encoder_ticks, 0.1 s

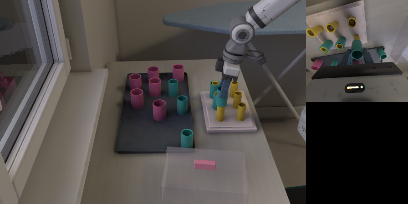R joints 15 5 128 0 37 0, 459 -104 142, 18 -4 -98, 25 97 0, 36. Torso joints 372. Camera 796 889 821, -8 -82 -57, -99 13 -4
2214,2109,3500,2049,2464,2049,36,372

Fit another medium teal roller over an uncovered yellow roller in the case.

2214,2133,3516,2049,2424,2049,32,372
